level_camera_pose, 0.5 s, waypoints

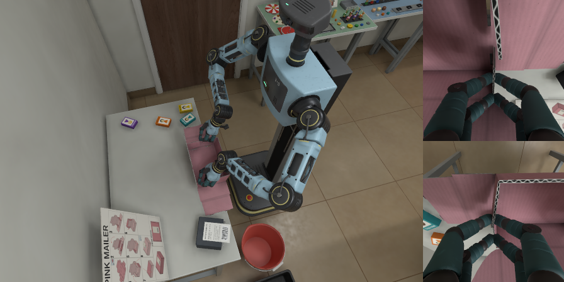R -53 1141 720, -45 88 -12, 25 0 -97, 0, tips 19 -7 128, 19 5 128, -19 4 131, -19 -5 130. L -52 1147 479, -50 86 -12, 23 0 -97, 0, tips 18 6 130, 19 -6 131, -19 -4 129, -19 5 130. Base. Camera 2016, -1 85 53, 100 1 0
R487785430455588488525500403000t500500500i500500500m500500500r500500500 L487787370450586488523500403000t500500500i500500500m500500500r500500500 B500500500

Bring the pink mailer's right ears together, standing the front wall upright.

R483790429454588488525500403000t499522486i500467473m500461466r500539467 L487788369452587488523500403000t500502500i500498500m500498500r500502500
